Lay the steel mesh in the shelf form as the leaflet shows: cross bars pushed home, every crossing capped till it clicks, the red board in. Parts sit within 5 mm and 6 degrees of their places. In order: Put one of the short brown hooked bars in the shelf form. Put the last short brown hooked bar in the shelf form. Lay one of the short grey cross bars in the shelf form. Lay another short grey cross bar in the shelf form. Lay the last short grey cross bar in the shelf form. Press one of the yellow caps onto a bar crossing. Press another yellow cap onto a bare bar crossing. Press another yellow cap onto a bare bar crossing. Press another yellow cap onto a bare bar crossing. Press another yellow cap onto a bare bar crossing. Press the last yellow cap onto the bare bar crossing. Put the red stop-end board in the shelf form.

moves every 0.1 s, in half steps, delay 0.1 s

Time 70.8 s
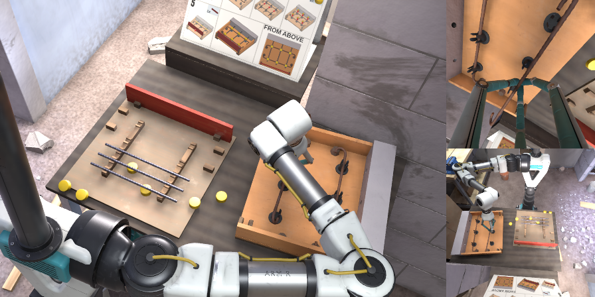C554 R560779442519595525407509535000t500492699i503501700m494503699e572715336

hold
hold
R497496499497502490500
R494496501492504479500
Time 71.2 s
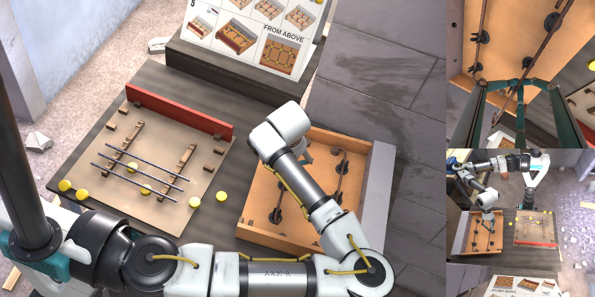C554 R560780442520595525407510535000t500492699i503501699m494503699e572715336

R491502505487506468500
R491506508486506462500
R494516509489504470500
R497524507493502481500
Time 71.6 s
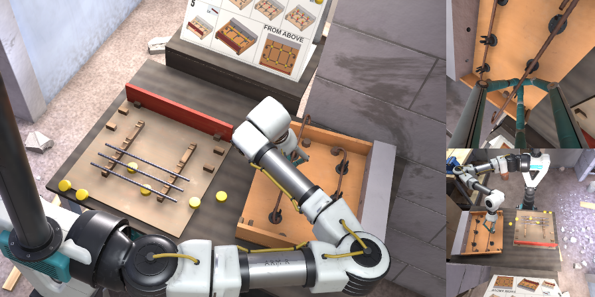C554 R560781443538591517412530536000t500492699i503501700m494503699e571716347

R499530505
R500532504497500499500
R501528506497500511500
R503526505497498523500
